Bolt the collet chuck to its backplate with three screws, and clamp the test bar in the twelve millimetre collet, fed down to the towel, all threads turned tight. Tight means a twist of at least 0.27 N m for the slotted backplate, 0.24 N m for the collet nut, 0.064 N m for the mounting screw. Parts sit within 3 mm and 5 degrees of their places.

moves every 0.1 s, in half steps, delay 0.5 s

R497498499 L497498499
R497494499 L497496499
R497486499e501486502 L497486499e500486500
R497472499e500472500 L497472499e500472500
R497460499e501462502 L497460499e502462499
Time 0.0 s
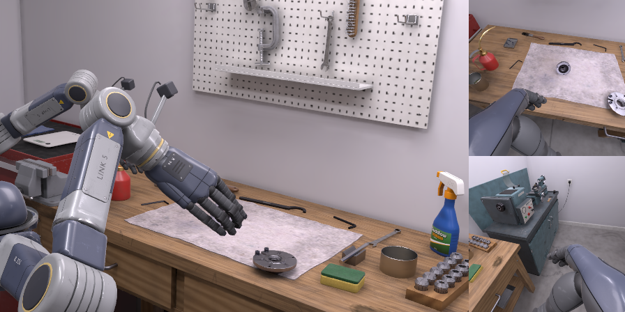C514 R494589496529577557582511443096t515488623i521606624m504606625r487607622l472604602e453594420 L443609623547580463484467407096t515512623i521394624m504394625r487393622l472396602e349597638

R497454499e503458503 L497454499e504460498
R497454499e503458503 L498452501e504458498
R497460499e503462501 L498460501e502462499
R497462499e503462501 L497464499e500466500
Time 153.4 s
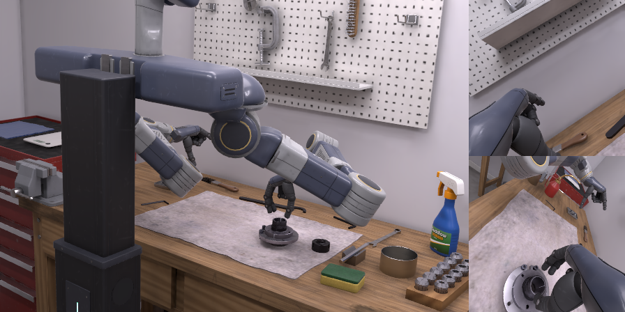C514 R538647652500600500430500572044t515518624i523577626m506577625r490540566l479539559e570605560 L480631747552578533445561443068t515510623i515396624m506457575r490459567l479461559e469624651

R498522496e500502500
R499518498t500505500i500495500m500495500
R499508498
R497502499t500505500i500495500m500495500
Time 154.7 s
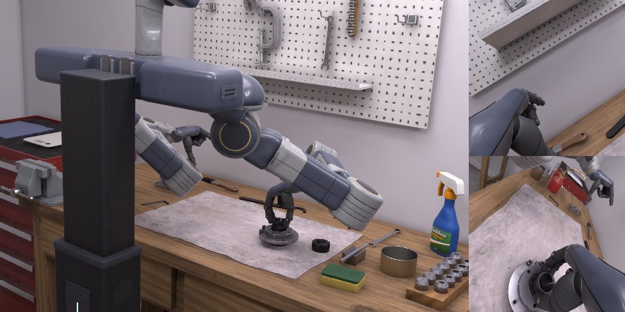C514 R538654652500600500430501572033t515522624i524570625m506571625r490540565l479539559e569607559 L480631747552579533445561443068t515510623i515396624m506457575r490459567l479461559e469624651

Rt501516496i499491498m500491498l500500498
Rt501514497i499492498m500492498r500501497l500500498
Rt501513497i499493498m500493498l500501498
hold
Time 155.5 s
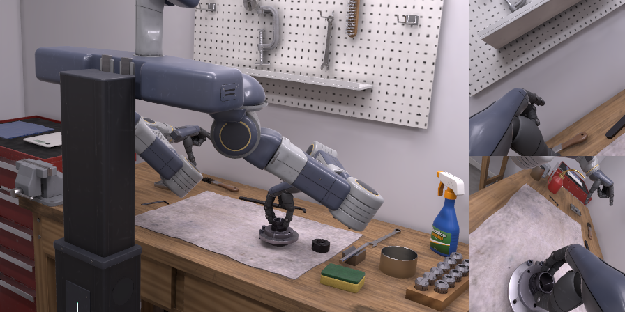C514 R538654652500600500430501572032t515523624i524569625m506571625r490541558l479540553e569607559 L480631747552579533445561443068t515510623i515396624m506457575r490459567l479461559e469624651

R497500499500570500500t502516496
R497498499500578500500t504519495i498492498m500491497r500501499
R497498499500578500500t506521495i498491498m500489497
R496500502500578500500t506523494i498490498
R496498502500578500500t507525493i498489497m500487496
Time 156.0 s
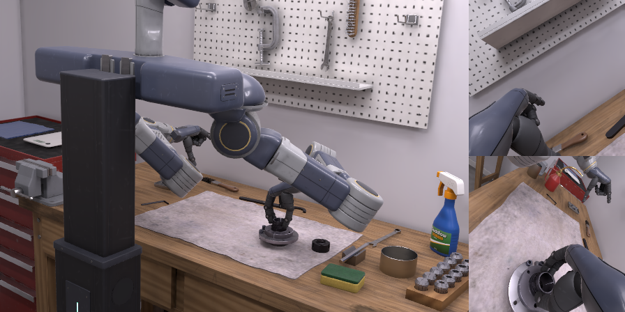C514 R538654652500600499442501581032t513523624i524569625m506571625r490542556l478542551e568608557 L480631747552579533445561443068t515510623i515396624m506457575r490459567l479461559e469624651

R496498502499580498500t506524493m500488496
R498500501499580498500t505522494i498489497
R498500501500580500500t505521494m500489496
R498498501500580500500i498490498m500490497e465536568
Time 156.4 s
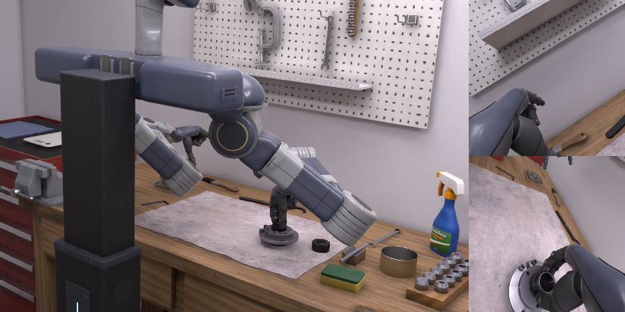C514 R538654652500600499490501599032t513523624i524569625m506571625r490543556l478542551e564613553 L480631747552579533445561443068t515510623i515396624m506457575r490459567l479461559e469624651

R497500499499578498500t505520495i498491498
R499500498497566499500t505519495
R499500498497536499500m499491497
Rt504518496
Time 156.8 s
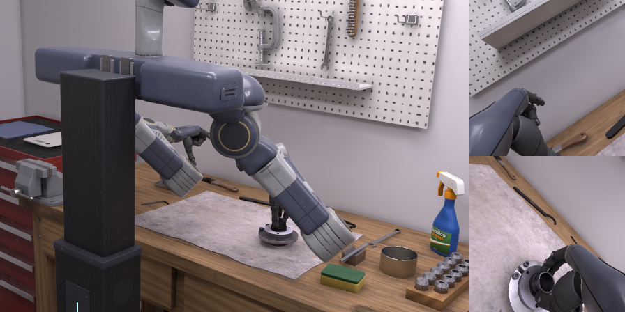C514 R538654653499600500548500588031t514523624i524569625m506571625r490543556l478542551e555625558 L480631747552579533445561443068t515510623i515396624m506457575r490459567l479461559e469624651

Ri499491498
R498498496500500500500
hold
R497500499
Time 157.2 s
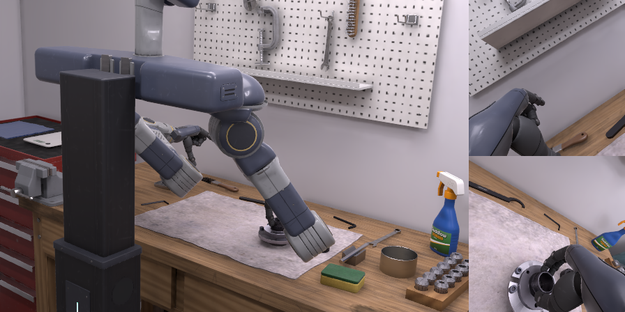C514 R538654653499600500585501553032t516523624i524570625m506571625r490543556l478542551e548632572 L480631747552579533445561443068t515510623i515396624m506457575r490459567l479461559e469624651

Rt502517496i498491498m501492498
Rt501515496i498492498m501493498
Rt501507499i499496499m500497499
Rt500499500i501500500m499500500
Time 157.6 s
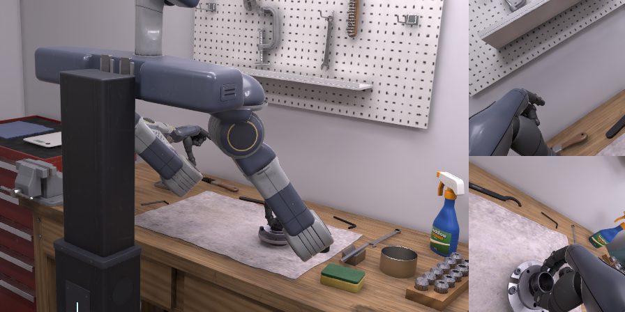C514 R538654653500600500586500551032t517523624i524570626m505570625r490543556l478542551e547632573 L480631747552579533445561443068t515510623i515396624m506457575r490459567l479461559e469624651

Rt500498500i500502500m499501500
Rt500497500i500503500m500503500
Rt501497500i500504500m500504500
Rt500494500i500506500m501507500r500499502l500499501
Rm501504500r500498506l501498505
Rt499497500r500499504l500499504
Rr500498504l500499503
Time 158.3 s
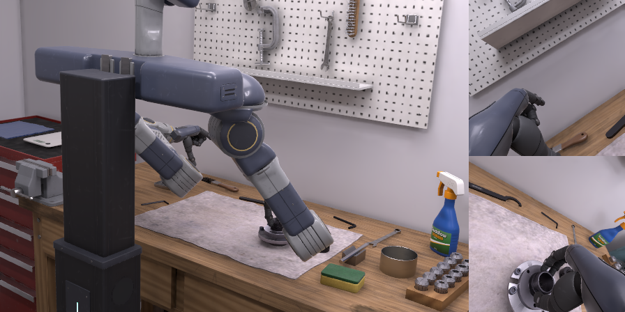C514 R538654653500600500586500552035t516521624i525571626m505572625r490543556l478542551e547632573 L480631747552579533445561443068t515510623i515396624m506457575r490459567l479461559e469624651

Rt499500500r500499505l500500502
hold
Ri499500500l501500502
Rr500500502
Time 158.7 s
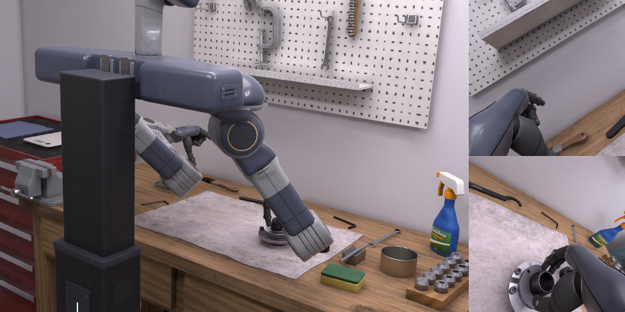C514 R538654653500600500586500552047t516516624i524577626m506578625r490541558l478540553e547632573 L480631747552579533445561443068t515510623i515396624m506457575r490459567l479461559e469624651

R499498498l500500502
R499492498l500500502
R499480498
R499464498
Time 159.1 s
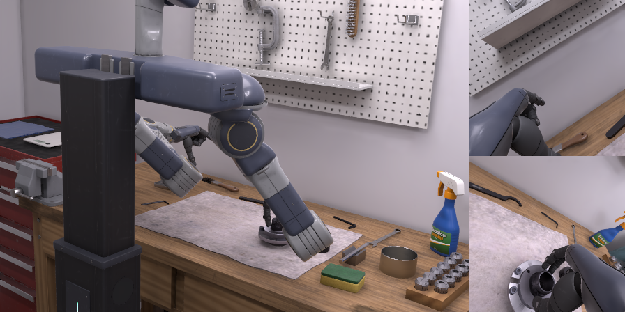C514 R538654653500600500586500551048t515515624i524578626m506578625r490540564l478540556e547632573 L480631747552579533445561443068t515510623i515396624m506457575r490459567l479461559e469624651

R499452498e519480531
R497452499e519478531
R499462498
R499476498
hold
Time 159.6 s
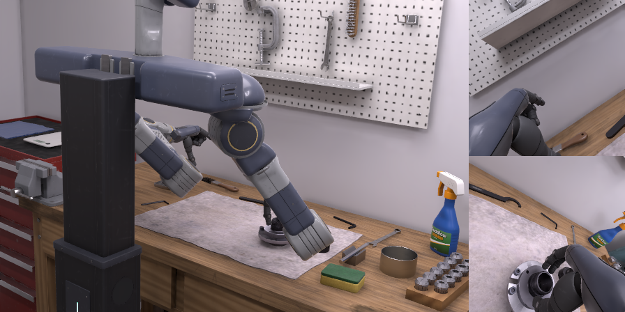C514 R538652653500600500586500551048t515515624i523578626m506578625r490540566l478540559e548632574 L480631747552579533445561443068t515510623i515396624m506457575r490459567l479461559e469624651

hold
hold
hold
hold
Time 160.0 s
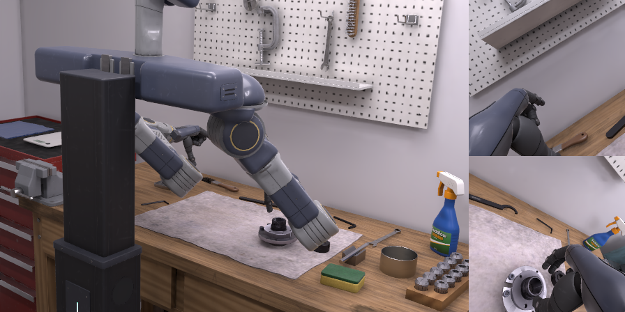C514 R538642653500600500586500552048t515515624i523578626m506578625r490540566l478540559e551628580 L480631747552578533445561443068t515510623i515396624m506457575r490459567l479461559e469624651

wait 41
R499502498500496500500t500501500i500499500m500499500
R499504498500490500500
R499510498500482500500
R499514498500474500500
R499518498500470500500
R499520498500466500500e505500455
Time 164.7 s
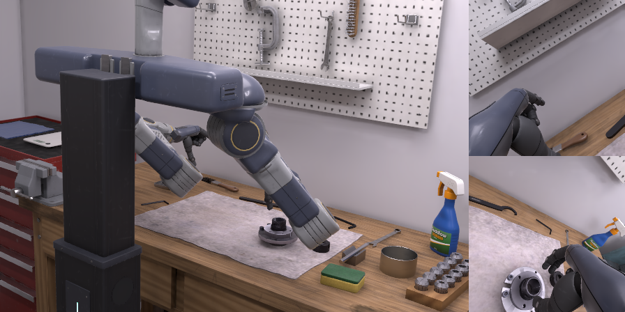C514 R538641653500600500586500552048t515515624i523578626m506578625r490540566l478540559e551628581 L480631747552579533445561443068t515510623i515396624m506457575r490459567l479461559e469624651

R499520498502464499500e506498452
R499520498502464499500e505498453
R499522498500464500500e504496457
R499520498500466500500e506492461
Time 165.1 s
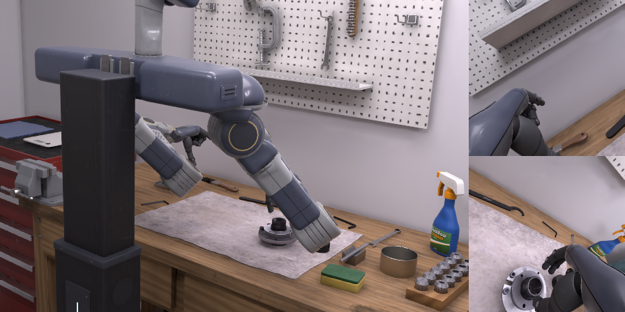C514 R538644653500600499578501562046t515516624i523577626m506577625r490540566l478540559e551628575 L480631747552579533445561443068t515510623i515396624m506457575r490459567l479461559e469624651

R499518498500468500500e506490467
R499514498500474500500t500504500i500495500m500496500e508492473
R499510498503482501500t500505500m500495500
R499506498500490500500i500494500m500495500
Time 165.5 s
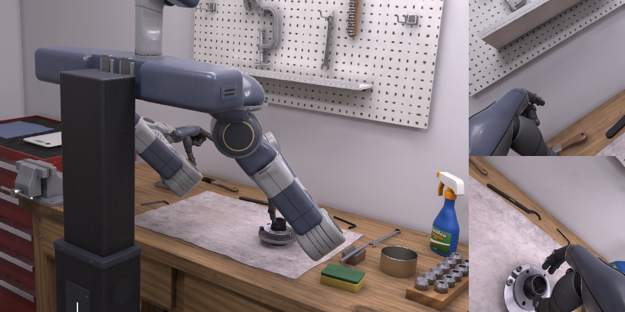C514 R538648653500600500559500581046t515516624i523577626m506577625r490540566l478540559e552628565 L480631747552579533445561443068t515510623i515396624m506457575r490459567l479461559e469624651

R499502498500496500500t500504500i500495500m500495500
Rt500504500
R497498499t500506499i500496499m500497499
Rt501521494i499489497m500491496r500500498l501500498
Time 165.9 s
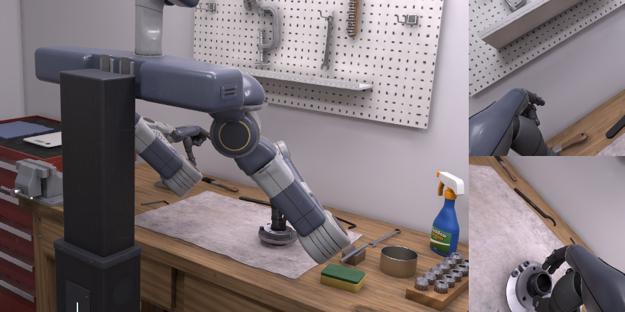C514 R538653653500600500536500593042t515518624i523575626m506575625r490540566l478540559e554626557 L480631747552579533445561443068t515510623i515396624m506457575r490459567l479461559e469624651

Rt503534488i498483495m500485494r500500497
Rt503532489r500500497l501500497
Rt502523494i498487497m500490497r500500497
Rt501518496i499490498m499493498r500500497l500500498
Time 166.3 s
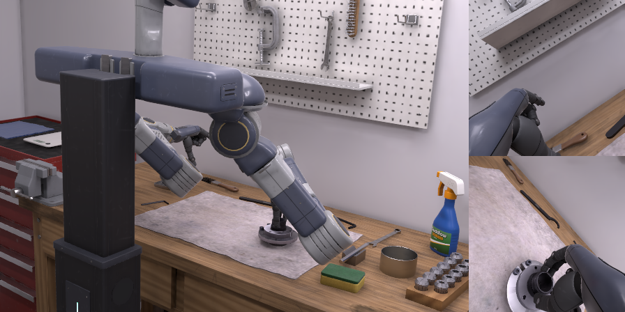C514 R538653653500600500533500594034t515521625i524570626m506570625r490540566l478540559e554626557 L480631747552579533445561443068t515510623i515396624m506457575r490459567l479461559e469624651

Rt501515496i499492498m499494498r500500497l500500498
Rt501512497i499493498m500496498r500500497l500500498
Rt501509498i499495499m500497499r500500497l500501498
Rr500501497l500501498
Rt501514497i499492498m500495498l500501498
